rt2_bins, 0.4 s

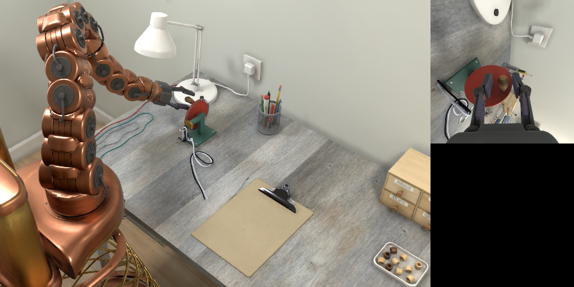R 597 110 130, 78 -36 -51, 55 0 84, 40. Camera -445 -968 1275, 55 50 -67, 67 -74 0

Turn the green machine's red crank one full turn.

0 128 127 128 128 128 128 216
